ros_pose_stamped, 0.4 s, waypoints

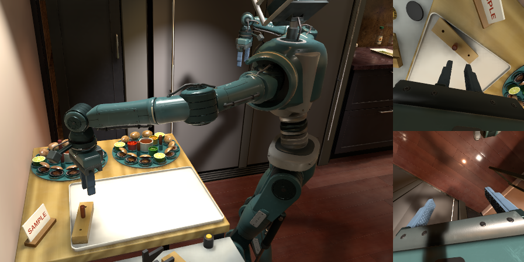R 324 -451 258, 0 0 -100, 0 100 0, 110. L 413 631 115, -1 -1 -100, 89 -45 -1, 27. Base. Camera -164 1240 671, 36 -83 -42, -91 -41 4
right_pose: {position: {x: 0.3237, y: -0.4507, z: 0.2577}, orientation: {x: 0.000, y: 1.000, z: 0.000, w: 0.000}}
right_gripper: {position: 0.1100}
left_pose: {position: {x: 0.4134, y: 0.6314, z: 0.1151}, orientation: {x: -0.852, y: -0.523, z: 0.007, w: 0.001}}
left_gripper: {position: 0.0272}
base: {forward: 0.0000, left: 0.0000, turn_left: 0.000}

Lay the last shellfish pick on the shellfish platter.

right_pose: {position: {x: 0.3237, y: -0.4508, z: 0.2578}, orientation: {x: 0.000, y: 1.000, z: 0.000, w: 0.000}}
left_pose: {position: {x: 0.4124, y: 0.6645, z: 0.1091}, orientation: {x: -0.851, y: -0.524, z: 0.004, w: 0.005}}
base: {forward: 0.0000, left: -0.0001, turn_left: 0.000}
